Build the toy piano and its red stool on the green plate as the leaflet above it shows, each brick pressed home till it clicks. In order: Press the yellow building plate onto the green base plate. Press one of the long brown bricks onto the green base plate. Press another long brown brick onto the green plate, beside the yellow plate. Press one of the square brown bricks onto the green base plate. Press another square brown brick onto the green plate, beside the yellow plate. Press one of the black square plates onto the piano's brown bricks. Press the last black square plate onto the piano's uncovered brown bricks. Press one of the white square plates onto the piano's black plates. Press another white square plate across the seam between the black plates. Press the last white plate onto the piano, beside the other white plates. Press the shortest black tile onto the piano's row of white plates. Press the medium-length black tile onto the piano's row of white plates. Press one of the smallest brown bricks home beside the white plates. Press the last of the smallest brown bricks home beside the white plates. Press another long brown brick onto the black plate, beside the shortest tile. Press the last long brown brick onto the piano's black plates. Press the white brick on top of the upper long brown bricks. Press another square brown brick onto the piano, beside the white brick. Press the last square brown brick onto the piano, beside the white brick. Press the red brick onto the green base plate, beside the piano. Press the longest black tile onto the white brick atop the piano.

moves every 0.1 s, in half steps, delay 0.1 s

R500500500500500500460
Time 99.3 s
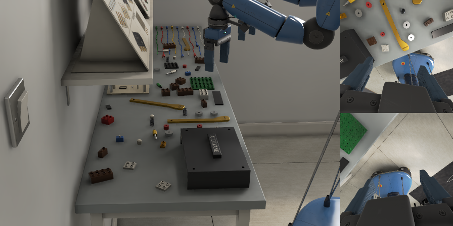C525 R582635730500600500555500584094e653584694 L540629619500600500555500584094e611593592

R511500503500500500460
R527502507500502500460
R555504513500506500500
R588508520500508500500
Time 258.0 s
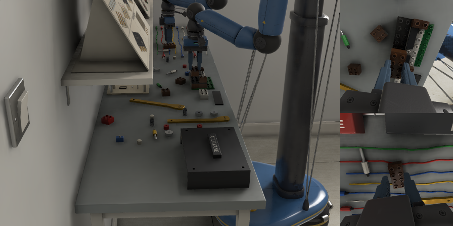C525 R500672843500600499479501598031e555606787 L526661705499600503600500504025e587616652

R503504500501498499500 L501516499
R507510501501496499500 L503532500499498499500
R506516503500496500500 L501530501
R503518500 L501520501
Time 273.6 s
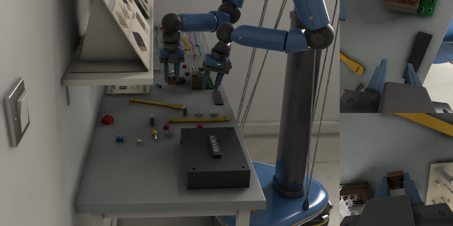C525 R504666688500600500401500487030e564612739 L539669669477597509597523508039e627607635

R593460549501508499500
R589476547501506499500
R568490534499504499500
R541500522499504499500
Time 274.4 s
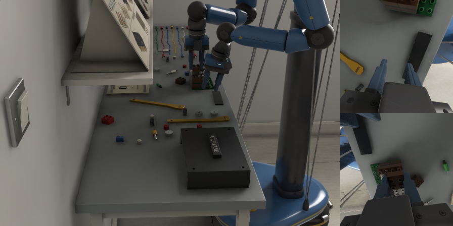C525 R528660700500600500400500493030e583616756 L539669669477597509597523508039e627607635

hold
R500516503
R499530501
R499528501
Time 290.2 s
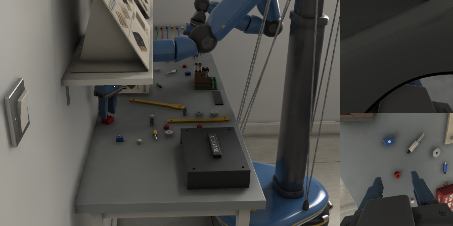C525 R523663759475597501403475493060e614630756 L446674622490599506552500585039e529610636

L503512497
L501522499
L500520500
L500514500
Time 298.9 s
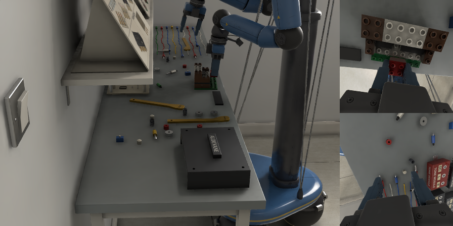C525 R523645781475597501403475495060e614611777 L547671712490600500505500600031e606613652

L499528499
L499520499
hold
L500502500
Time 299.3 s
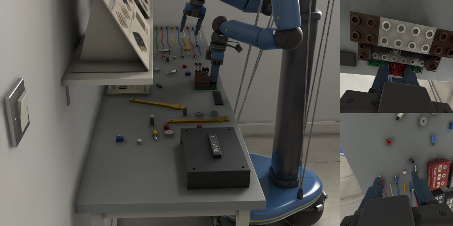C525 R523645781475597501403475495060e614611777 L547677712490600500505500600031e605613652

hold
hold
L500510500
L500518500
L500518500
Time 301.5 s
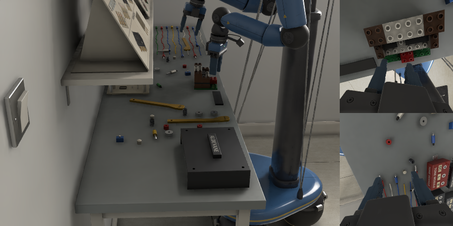C525 R523645781475597501403475495060e614611777 L547665704493600501549503587039e611611651

L502508425493576496500
L502516425493576496500
L501522426496574496500
L501526429496570496500
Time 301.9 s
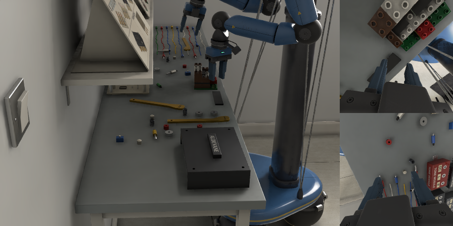C525 R523644781475597501403475495060e614611777 L548667687497600501589503546039e622608655

L502526434496566496500
L500520449497550497500
L500514466499532499500
L500508483499516499500
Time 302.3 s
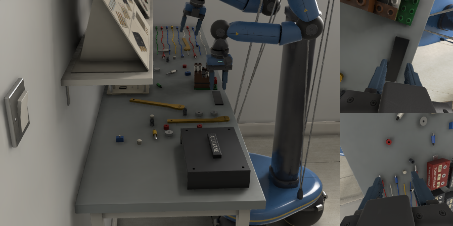C525 R523645781475597501403475495060e614611777 L548672675500600501600500504039e627608667

hold
hold
hold
L500522500
L501540499
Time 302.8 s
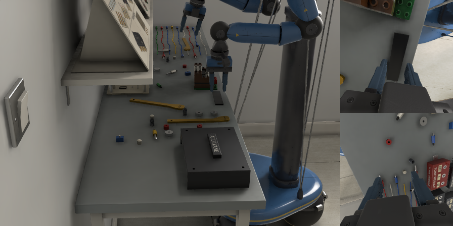C525 R523645781475597501403475495060e614611777 L548673674500600500600500500039e627608668

L501538499
L500528500
L500514500
hold
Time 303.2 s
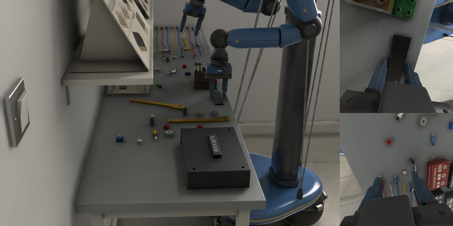C525 R523645781475597501403475495060e614611777 L548680674500600500600500500039e626608668

L500500500
L500500500500498500482
hold
hold
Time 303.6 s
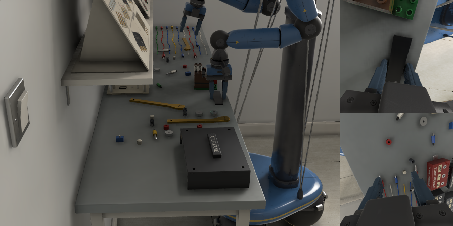C525 R523645781475597501403475495060e614611777 L548681674500600500600500501039e626608668

hold
hold
hold
L500484500
L499464501
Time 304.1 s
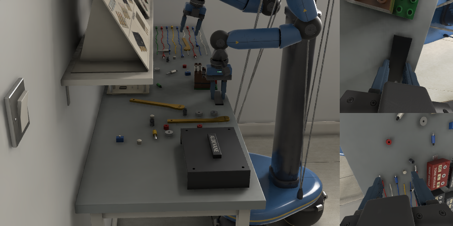C525 R523645781475597501403475495060e614611777 L548681674500600500600500501031e626608669

L496436513500502500500
L488416528499502499500
L476418555497502497500
L463434582497504497500
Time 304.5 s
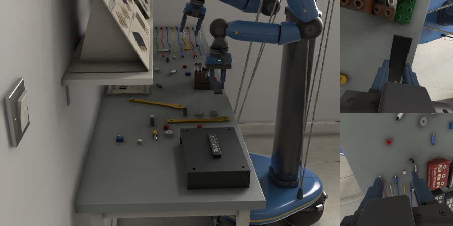C525 R523645781475597501403475495060e614611777 L547668677500600499600500500031e626608666

L454456599
L453476606500504497500
L455494606501504499500
L460504599503504500500
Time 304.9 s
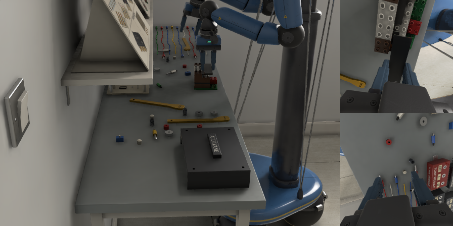C525 R523645781475597501403475495060e614611777 L538658696501600497600499497031e607614662

L470508572504502501500
L481510544506502503500
L491510520
L497510506
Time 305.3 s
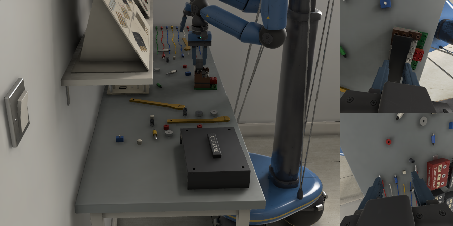C525 R523645781475597501403475495060e614611777 L531659712500600499600500495031e595616667

L499506501
hold
hold
L500508500
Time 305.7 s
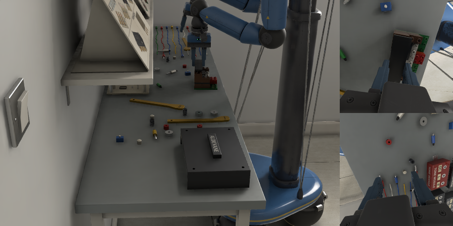C525 R523645781475597501403475495060e614611777 L531660713500600500600500495031e594616667

L499514499
L499510499
hold
L500502500
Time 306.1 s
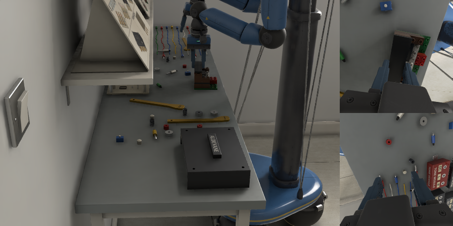C525 R523645781475597501403475495060e614611777 L531662713500600500600500495031e595616667

L500502500500498500500
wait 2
L499502499500500500500
L497502497
L497508497
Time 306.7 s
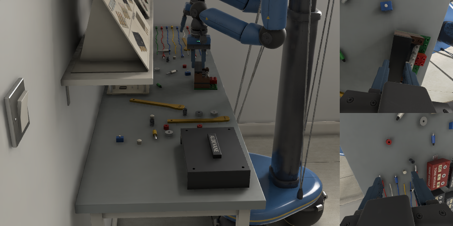C525 R523645781475597501403475495060e614611777 L530662713500600500600500495031e595616667

L499512499
hold
L500512500
hold
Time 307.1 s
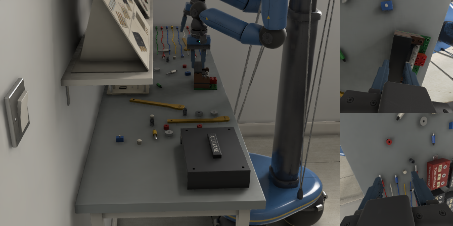C525 R523644781475597501403475495060e614611777 L530662713500600500600500496031e594616667

hold
L500506500
L500500500500500500510
L500500500500500500508
hold
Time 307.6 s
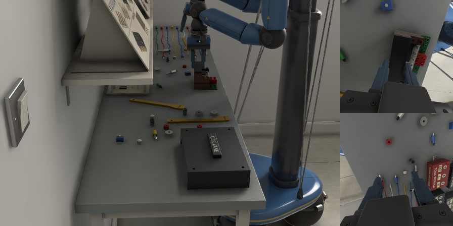C525 R523645781475597501403475495060e614611777 L530662713500600500600500496031e595616667

hold
hold
hold
L500498500
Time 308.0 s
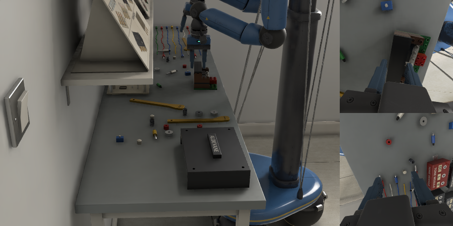C525 R523644781475597501403475495060e614611777 L530663713500600500600500496039e595616667

L500492500
L503488500
L501490501
hold
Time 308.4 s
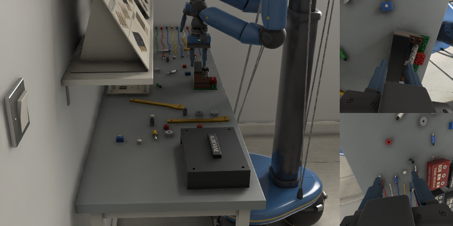C525 R523645781475597501403475495060e614611777 L531661713500600500600500496039e595616667

L500500500
L500500500500500500473
hold
L500500500
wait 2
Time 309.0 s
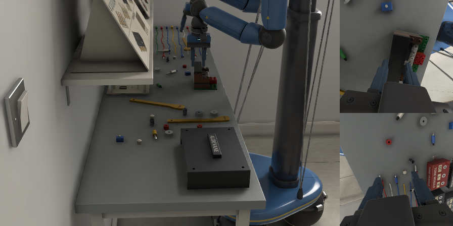C525 R523645781475597501403475495060e614611777 L531661713500600500600500495026e595616667

hold
hold
L500508500
L500516500
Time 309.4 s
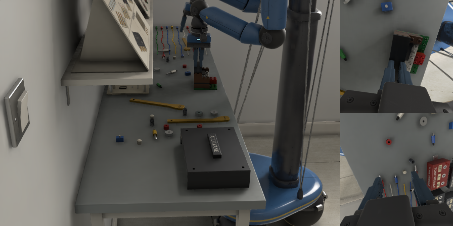C525 R523645781475597501403475495060e614611777 L531661713500600500600500496012e595616667

L500520500
L501528499
L501536499
L501544499
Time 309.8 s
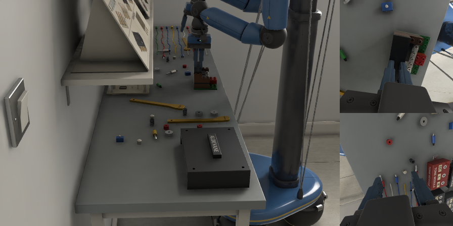C525 R524644781475597501403475495060e614611777 L531662713498600500600502496012e595616667

hold
hold
L501516499
L503496497
L507488484
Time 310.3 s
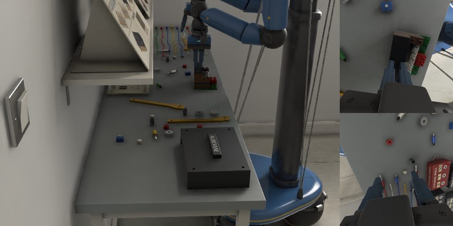C525 R523645781475597501403475495060e614611777 L531662713499600500600501496012e595616667

L514486466
L527488437
L539486411500500500540
L543486396500500500540
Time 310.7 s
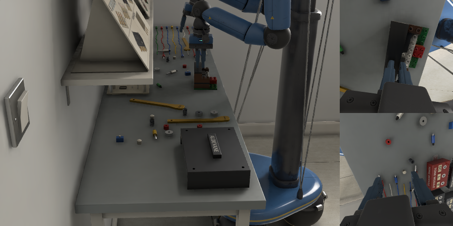C525 R523645781475597501403475495060e614612777 L533660705500600500600500495012e601615664

L543488390499500501540
L543490393499500501540
L540492401499500499540
L532494427499500499540
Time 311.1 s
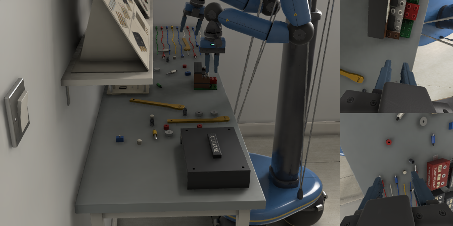C525 R523644781475597501403475495060e614611777 L543657682499600501600501496030e620610664

L520496455497500500536
L507498479
L500500492
hold
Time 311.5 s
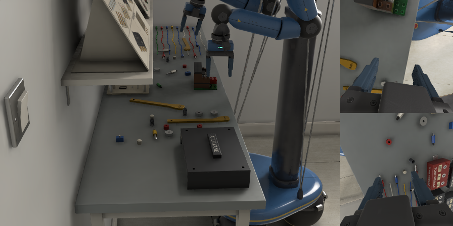C525 R523644781475597501403475495060e614611777 L548656671500600500600500496079e627608671

hold
hold
L501500501
hold
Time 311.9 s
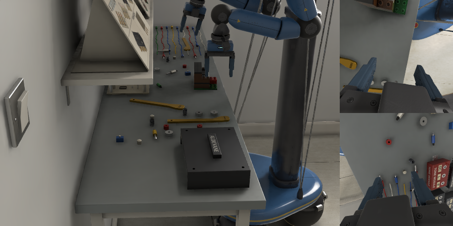C525 R523644781475597501403475495060e614611777 L548656670500600500600500496081e627608671

hold
hold
hold
hold
